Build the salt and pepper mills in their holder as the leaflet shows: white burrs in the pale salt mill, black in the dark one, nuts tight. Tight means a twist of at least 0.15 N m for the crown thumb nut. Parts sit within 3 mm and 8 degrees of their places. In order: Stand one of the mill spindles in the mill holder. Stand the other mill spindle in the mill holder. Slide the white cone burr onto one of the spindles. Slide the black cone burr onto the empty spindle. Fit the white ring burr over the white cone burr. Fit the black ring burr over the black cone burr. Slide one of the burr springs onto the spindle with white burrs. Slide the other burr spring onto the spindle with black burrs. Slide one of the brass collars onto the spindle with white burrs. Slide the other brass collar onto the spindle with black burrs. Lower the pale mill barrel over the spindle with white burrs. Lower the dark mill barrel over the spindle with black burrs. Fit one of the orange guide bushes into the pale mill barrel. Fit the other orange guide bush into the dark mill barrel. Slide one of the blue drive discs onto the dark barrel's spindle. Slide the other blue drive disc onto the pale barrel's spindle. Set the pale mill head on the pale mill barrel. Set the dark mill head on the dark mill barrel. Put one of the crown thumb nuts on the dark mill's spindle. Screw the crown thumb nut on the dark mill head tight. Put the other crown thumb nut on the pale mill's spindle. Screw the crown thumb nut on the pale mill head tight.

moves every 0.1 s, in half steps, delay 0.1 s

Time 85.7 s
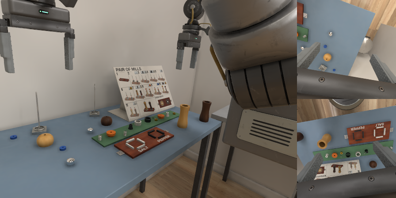C516 R539521433500600500439500421110e579451480 L442520347500600500439500421110e487437301

hold
R500500500500516500500e510488495
R500500500500544500500e522470487
R501500498500570500500e536452476
R503498500500586500500e536450473
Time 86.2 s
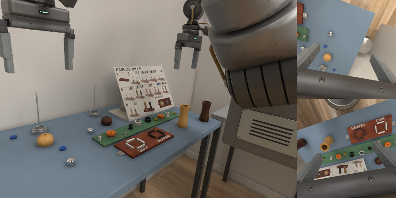C516 R539521433500600500419500441110e583445477 L442520347500600500439500421110e487437301

R502498501500594500500
R500498500500598500500e515480489
R499500502499600502500e513486490
R499500502500600500500
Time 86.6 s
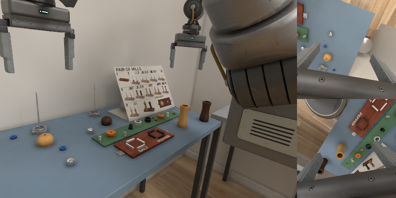C516 R539521434500600500400500505110e587440474 L442520347500600500439500421110e486437301

R501500498500598500500
R501500498500598500500
R500500500500598500500e499504504
R499500502500598500500
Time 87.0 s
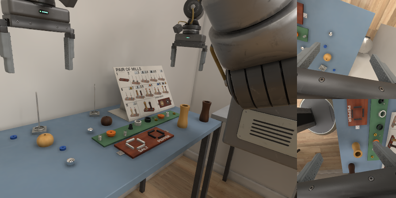C516 R539521433500600500427500569110e586441475 L442520347500600500439500421110e487437301

R500500500500598500500e508490494
R501500498500596500500
R503498500502574501500e507494495
R500500500500536500500
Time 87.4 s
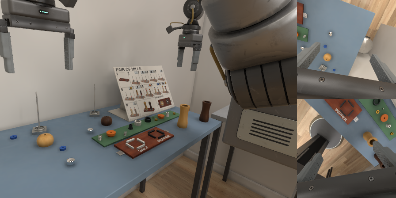C516 R539521433500600500483500599110e587440474 L442520347500600500439500421110e487438301

hold
R500500500500500500500
hold
hold
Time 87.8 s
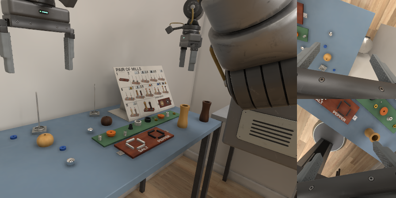C516 R539521433500600500488500599110e587440474 L442520347500600500439500421110e487438301

hold
hold
B500500494
B500500480
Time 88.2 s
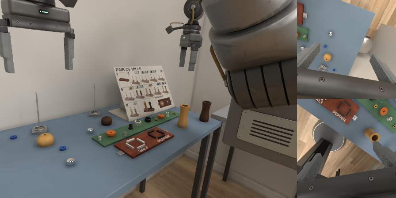C516 R539521434500600500488500599110e587440474 L442520348500600500439500421110e486438301

B500500465
R503500505 L503498505 B500500460
B500500470
R502500501
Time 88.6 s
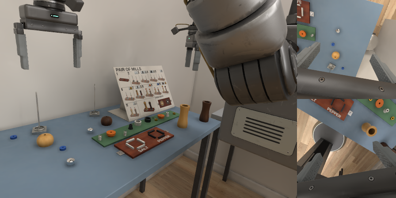C516 R547521440500600500497500600110e599440475 L442519364500600500431500427110e481438313

L497500493
hold
hold
hold
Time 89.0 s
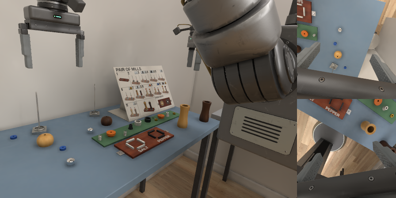C516 R547521439500600500498500600110e599440475 L442520363500600500431500427110e481438313

hold
hold
hold
hold
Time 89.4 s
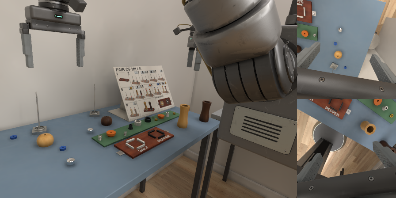C516 R547521440500600500498500600110e599440475 L442519364500600500431500428110e481438313

hold
L500498500
L498494496502502501500
L494488488503504502500
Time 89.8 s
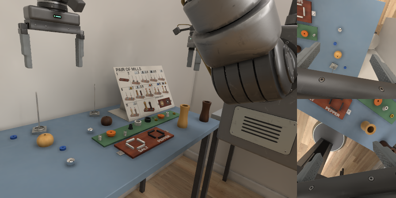C516 R547521440500600500498500600110e599440475 L442519363500600500431500428110e481437312

L490484479505506503500
L488480472507508505500
L486478468508510506500
L483474464510512507500
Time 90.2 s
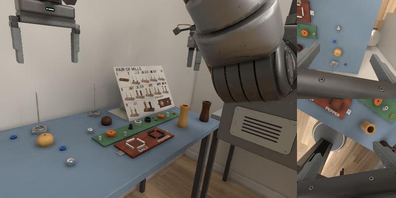C516 R547521439500600500498500600110e599440475 L439515358497600505427501432110e484437305

L482472459512514508500
L484470453513516509500
L483472447515518510500
L484472443516522511500
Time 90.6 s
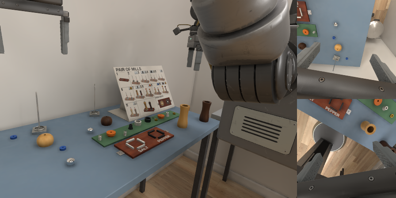C516 R547521440500600500498500600110e599440475 L436509349492598515419503441110e488439292

L482476441516524511500
L485478441517526514500
L487484442517528517500
L490488444517530517500
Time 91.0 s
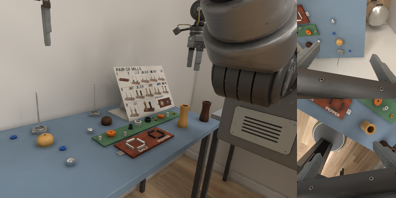C516 R547521440500600500498500600110e599440475 L432505336486594530410500457110e493445276

L491494445518532520500
L491500450518534523500
L492506458517536524500
L491510467519540525500
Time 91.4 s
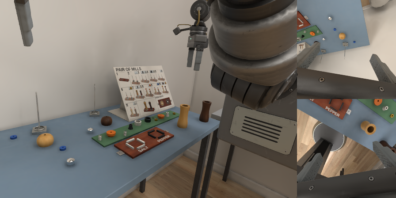C516 R547521439500600500498500600110e599440475 L431505326482587546402490480110e497456260

L492514477520542528500e503578443
L491518489517544531500e494584452
L492524502516544533500e487588462
L490530515517544536500e480590472
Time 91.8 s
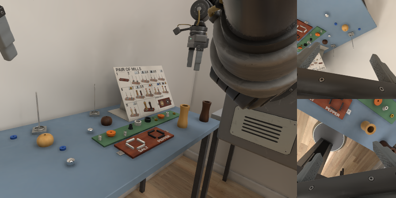C516 R547521439500600500498500600110e599440475 L429508323481575563405470508110e496473250

L487538533515544537500e470592484
L485548550512546535500e455594498
L485558570509544536500e444590517
L487566593507546536500e435586531
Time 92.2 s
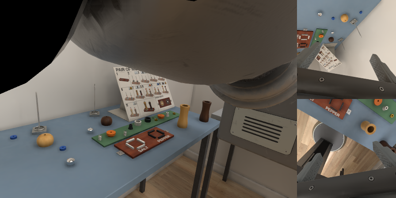C516 R547521439500600500498500600110e599440475 L426518333486564575423445532110e488493249

L492566614504546537500e427574549
L499562631498548538500e420562566
L508552639496548541500e422550577
Re499502502 L519542642494548544500e425530587
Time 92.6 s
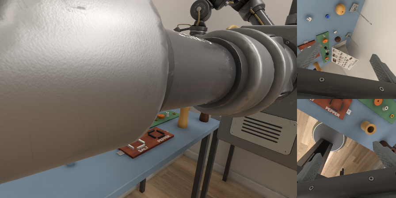C516 R547521439500600500498500600110e599440475 L425531358496562579456428554110e472506262

L524526641493548546500e432512592
L529514637489550551500e435492598
L534508630488548553500e443478597
L534498616488546553500e455466590
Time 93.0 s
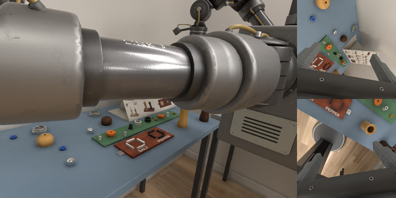C516 R547521440500600500498500600110e599441475 L431535386501566575503425566110e459506282

L533492603488544553500e465456590
L531488589487542554500e474450584
L527486577485538553500e482444575
L523482565485534550500e490440571
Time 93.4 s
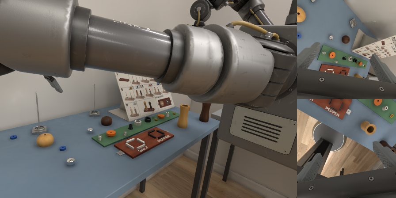C516 R547521440500600500498500600110e599441475 L437533406496573568550442565110e453495299

L517480556486532549500e497436564
L513480545485528546500e503438556
L508478537488526543500e507442549
L507478529488522538500e509448543
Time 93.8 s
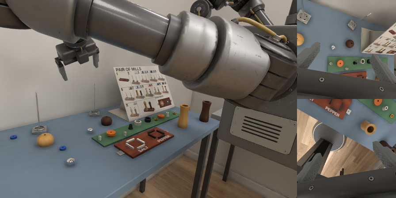C516 R547521440500600500498500600110e599441475 L440529416485577562578470556110e453483311

L503480524488518535500e511452537
L502482518488514531500e512456532
L500484514490512525500e511464522
L500486510494510520500e510472517
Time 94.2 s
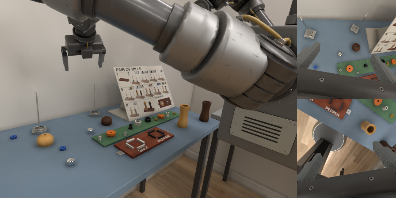C516 R547521440500600500498500600110e599441475 L440525420475577559588493547110e455474318

L498490506495508514500e508480510
L499494502497504508500
L500496500
hold
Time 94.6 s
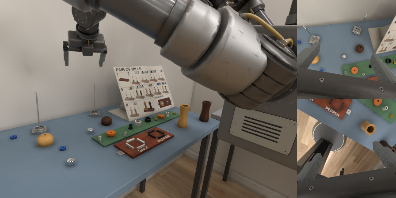C516 R547521440500600500498500600110e599441475 L440524421472577558590500544110e456471320

hold
hold
L499514516500500500460
L497530532500500500460
L495548553500502500460
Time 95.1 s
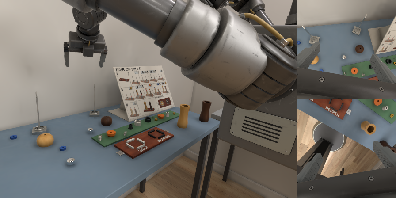C516 R547521439500600500498500600110e599441475 L440526424472577558590500544103e456472323

L494560569500502500460
L494566576500504500460
L494568579500508500460
L494568579502514501470
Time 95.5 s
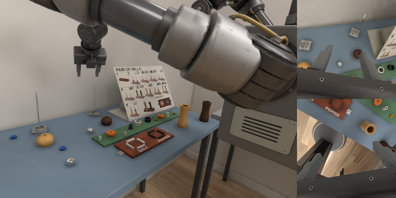C516 R547521440500600500498500600110e599441475 L438539439474577558591500541045e454479337

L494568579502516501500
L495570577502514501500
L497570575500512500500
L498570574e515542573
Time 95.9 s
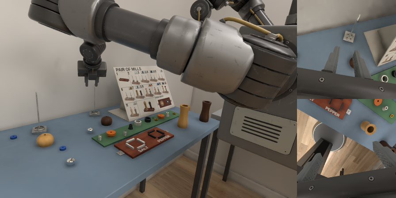C516 R547521439500600500498500600110e599441475 L437554455480577561595500532030e455489352

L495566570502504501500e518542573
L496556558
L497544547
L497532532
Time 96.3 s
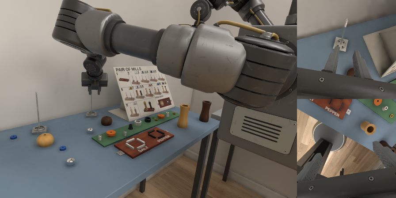C516 R547521440500600500498500600110e599441475 L437566467481577561595500530030e458497365

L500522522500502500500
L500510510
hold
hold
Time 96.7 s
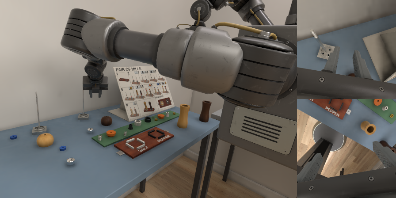C516 R547521440500600500498500600110e599441475 L437569470482577561596500529030e460499368

L489502480502496501500
L477506462
L461512451500502500500
L452518457500510500500
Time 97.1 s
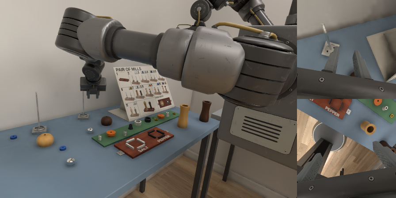C516 R547521440500600500498500600110e599441475 L432570464481576561595500530030e457500362

L450522478500512500500
L459522503500510500500
L472516522
L483512527
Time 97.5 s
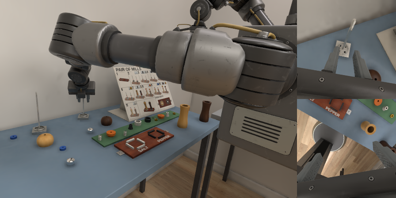C516 R547521439500600500498500600110e599441475 L424574463485577563597500523030e457504363

L489506526
L492506526
L493506524
L495506521
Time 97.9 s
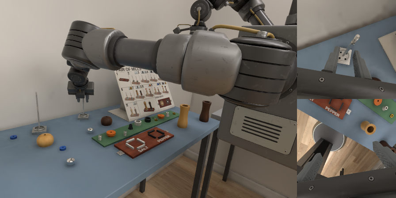C516 R547521439500600500498500600110e599441475 L422576468485577562597500523030e460506371

L497502515
hold
hold
hold
